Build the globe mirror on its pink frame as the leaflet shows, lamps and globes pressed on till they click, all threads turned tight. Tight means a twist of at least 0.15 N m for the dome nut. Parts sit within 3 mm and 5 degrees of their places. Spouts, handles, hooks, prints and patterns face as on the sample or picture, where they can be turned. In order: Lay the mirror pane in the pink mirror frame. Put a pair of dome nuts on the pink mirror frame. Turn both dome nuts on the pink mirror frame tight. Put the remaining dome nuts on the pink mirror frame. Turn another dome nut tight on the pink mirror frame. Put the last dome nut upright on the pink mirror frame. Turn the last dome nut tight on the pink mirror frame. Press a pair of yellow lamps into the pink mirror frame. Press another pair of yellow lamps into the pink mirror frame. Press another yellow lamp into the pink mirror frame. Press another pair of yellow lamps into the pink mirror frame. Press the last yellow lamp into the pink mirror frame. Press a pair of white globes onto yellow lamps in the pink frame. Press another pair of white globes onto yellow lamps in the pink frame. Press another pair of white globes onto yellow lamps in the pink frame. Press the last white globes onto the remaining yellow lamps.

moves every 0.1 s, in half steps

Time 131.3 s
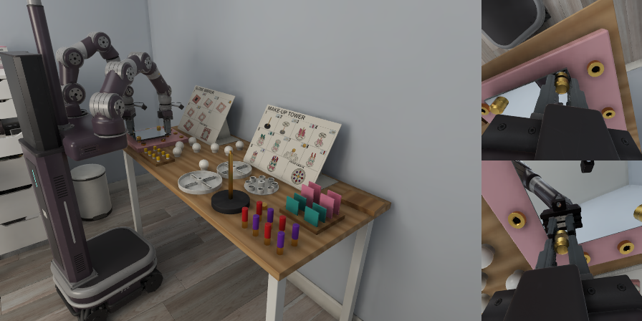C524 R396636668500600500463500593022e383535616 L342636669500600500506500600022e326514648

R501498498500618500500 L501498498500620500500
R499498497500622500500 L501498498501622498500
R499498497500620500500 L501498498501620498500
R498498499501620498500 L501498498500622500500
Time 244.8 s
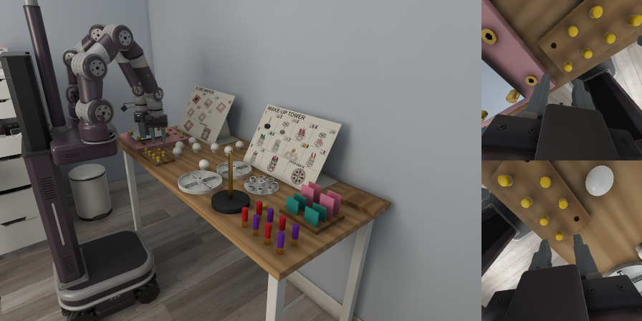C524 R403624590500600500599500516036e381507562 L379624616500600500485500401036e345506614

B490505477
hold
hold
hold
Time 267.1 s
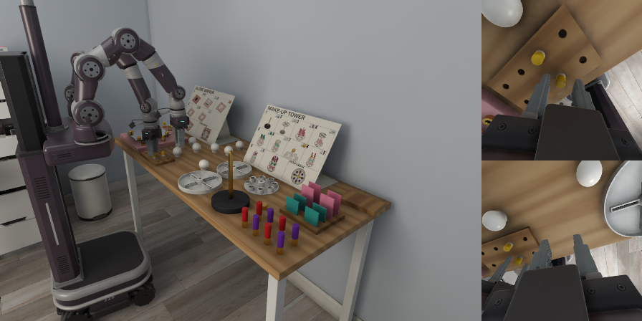C524 R432619576500600500551500414036e392509553 L394639597500600500481500402036e361520602

L499538502
L498522501
hold
hold
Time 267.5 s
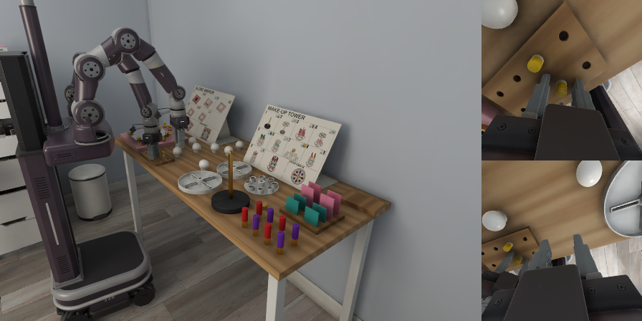C524 R432619576500600500551500414036e392509553 L394645597500600500481500402036e364524602

L498498499500500500464
hold
hold
hold
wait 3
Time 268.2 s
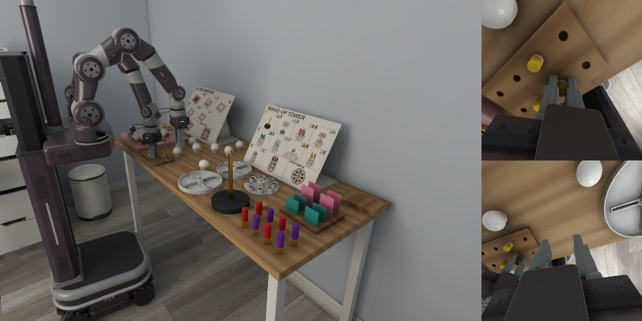C524 R432619576500600500551500414036e392509553 L394645597500600500481500402014e364524602

L498474499
L498446501
L493420510
R495498503 L487406523500498500500
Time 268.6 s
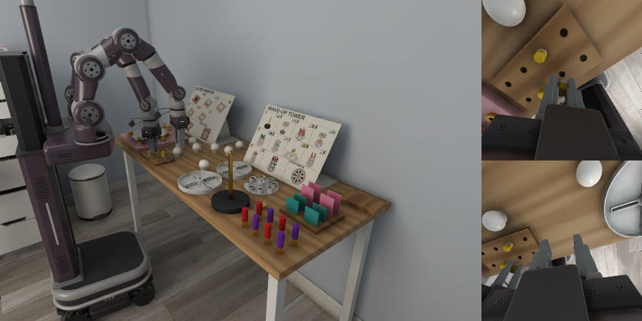C524 R432619576500600500551500414036e392509553 L394635598501600500481500402014e358517603

R480498513500494500500 L478410546500484500500
R459498526501486498500 L468424568499470502500
R437498538501478498500 L458446588501462502500
R422498548500472500500 L455466599501458502500
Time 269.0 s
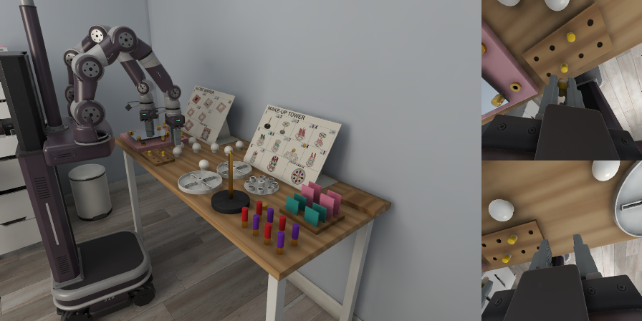C524 R424619581500600500559500419036e388508555 L388619610501600499499499400014e345506611

R414498554500468500500 L454478603501458502500
R411500557500468500500 L453480605502458501500
R409500557499468502500 L453480605502458501500
R407500554501466502500 L454482601503460503500
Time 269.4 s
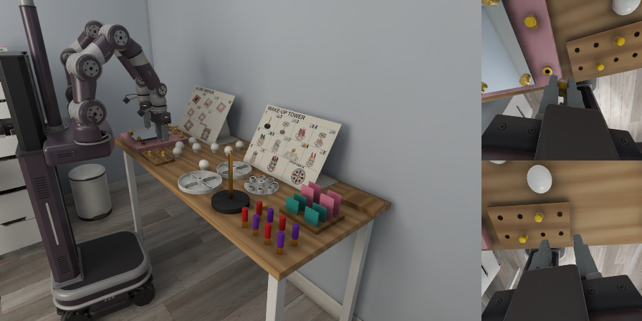C524 R406619593501600499575499434036e379507560 L379615632501600499529498404014e337502621

R409508555501464502500 L456486594503462503500
R416520553501464502500 L464490583502466501500
R434544541501470502500 L473508557502478501500
R457564525502478501500 L486524527502490501500
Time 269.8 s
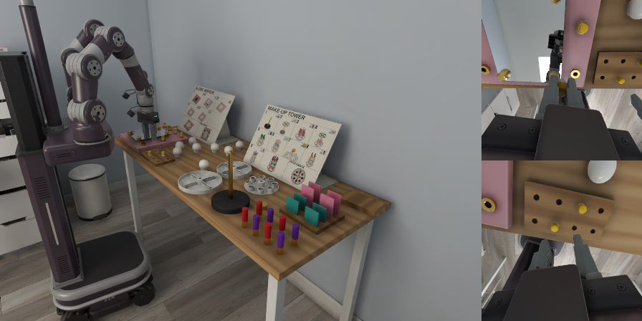C524 R390624604501600499589499455036e373510568 L371613649501600499550499413014e333502627

R480562513502486501500 L495520509
R493546502502492501500
R498524499
R499508498
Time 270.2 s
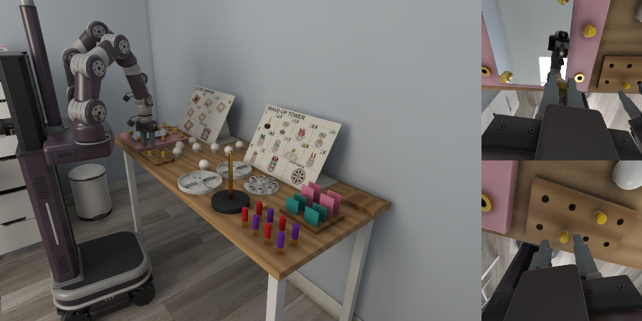C524 R387635606501600500592499461036e374516575 L371616650501600500551499414014e335503628

hold
R499498498
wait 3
R499498498 L499498496
hold
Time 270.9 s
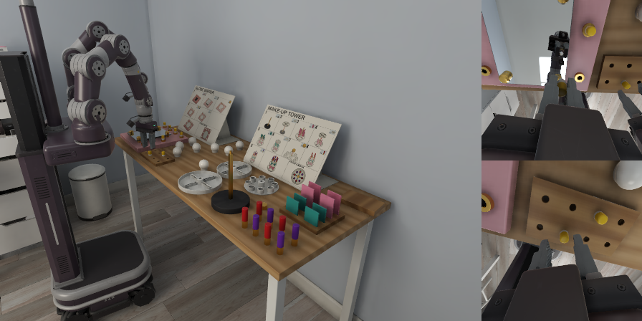C524 R387635606501600500592500461036e374516575 L371616650501600500551499414014e335503628

hold
hold
R503520497
R506542495
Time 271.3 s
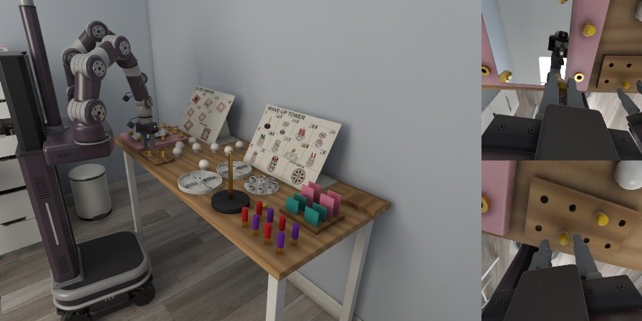C524 R387637605501600500592500461036e374517576 L371616650501600500551499414014e335503628

R504548495
R501536498
R499520498
hold
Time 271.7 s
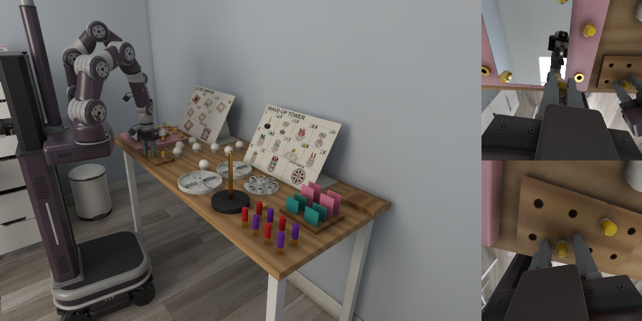C524 R388644605501600500592500461036e376522580 L371616650501600500551499414014e335503628

hold
R499498498500500500464
hold
hold
R500498500
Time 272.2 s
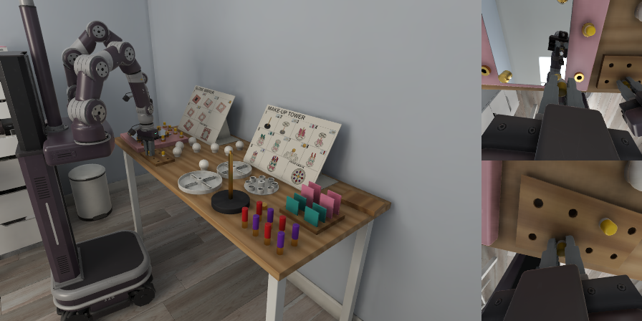C524 R388644605500600500592500461014e376522580 L371616650501600500551499414014e335503628

hold
hold
R499478498 L495498517500494500500
R498456499 L489498538500488500500
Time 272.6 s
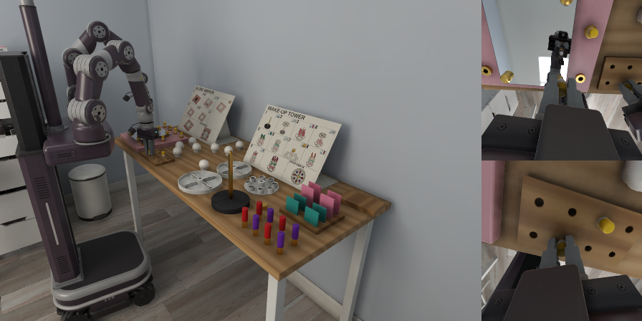C524 R388641605501600500592500461014e376521579 L370616652501600499553499415014e335503629

R498432501 L480498561502480501500
R494418505 L476498576502476501500
R487412517500496500500 L475498586502472501500
R477418535500492500500 L474498590502472501500
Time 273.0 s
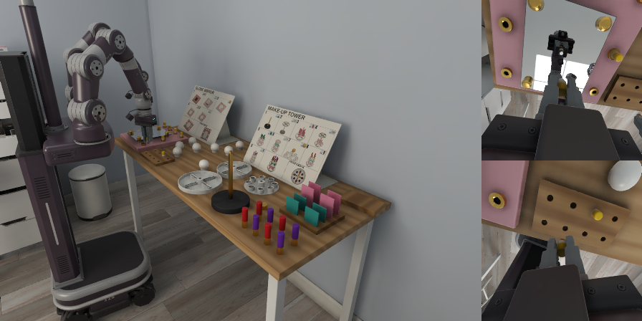C524 R387627607501600501592499462014e372511571 L366616666501600499565499424014e334504636

R465438557498486501500 L473498594502470501500
R454460572498478501500 L473498594502470501500
R450482581499476502500 L473500592501472502500
R450494581502478501500 L475500586501474502500
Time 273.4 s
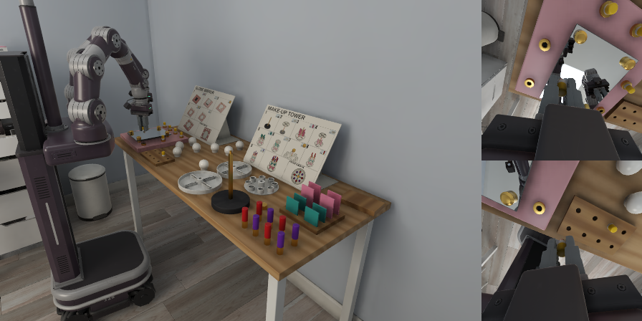C524 R377618623501600499597499476014e366510574 L360616688500600499581499441014e333508647

R454502572502480501500 L480508571502478501500
R461508557502482501500 L486516550504482501500
R475518536 L492524527
R487526515 L497526510502496501500
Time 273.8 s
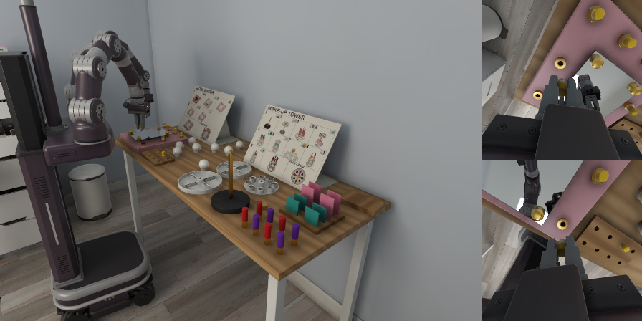C524 R370620634501600500599499486014e363515582 L357621698499600500587500450014e333513654

R497518503 L500516500
L499504498
hold
hold
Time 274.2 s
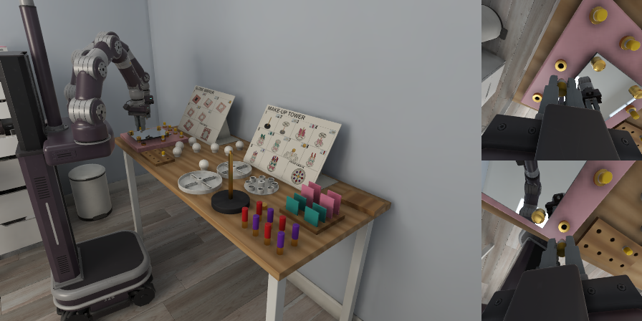C524 R370622634501600500599500486014e363517584 L357622698500600500587500450014e334514656

R501518496 L499516498
R504536495 L497536497
R506550495 L494552498
R506554495 L494554498
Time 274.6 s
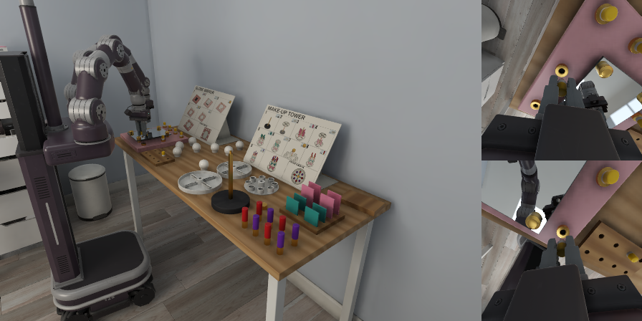C524 R371629634500600500599500486014e364520587 L356629698499600500587500450014e335518659

R504548495 L497544497
R501532496 L499530498
R499520498 L499520498
R499516498 L499516498
